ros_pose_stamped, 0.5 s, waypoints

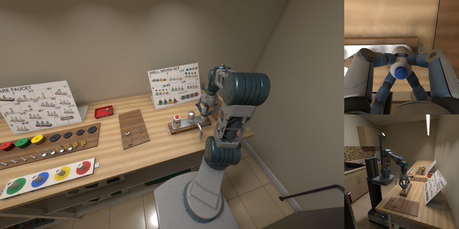R 489 -228 111, 0 0 -100, -71 -70 0, 35, tips 0 -29 156, 27 0 156, 0 25 157, -27 0 157. Base. Head -16 47. Camera 16 141 684, 65 -19 -73, -28 -96 0
pose: {position: {x: 0.4888, y: -0.2282, z: 0.1115}, orientation: {x: 0.923, y: -0.385, z: 0.001, w: 0.001}}
gripper: {position: 0.0347}
thumb: {thumb_x: 0.0000, thumb_y: -0.0286, thumb_z: 0.1559}
index: {index_x: 0.0268, index_y: 0.0000, index_z: 0.1564}
middle: {middle_x: 0.0000, middle_y: 0.0251, middle_z: 0.1571}
ring: {ring_x: -0.0269, ring_y: 0.0000, ring_z: 0.1570}
base: {forward: 0.0000, left: 0.0000, turn_left: 0.000}
head: {pan: -0.279, tilt: 0.821}

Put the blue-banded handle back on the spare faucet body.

pose: {position: {x: 0.4887, y: -0.2278, z: 0.1263}, orientation: {x: 0.922, y: -0.386, z: 0.001, w: 0.001}}
gripper: {position: 0.0606}
thumb: {thumb_x: 0.0000, thumb_y: -0.0391, thumb_z: 0.1566}
index: {index_x: 0.0384, index_y: 0.0000, index_z: 0.1572}
middle: {middle_x: 0.0000, middle_y: 0.0396, middle_z: 0.1570}
ring: {ring_x: -0.0394, ring_y: 0.0000, ring_z: 0.1570}
head: {pan: -0.277, tilt: 0.820}
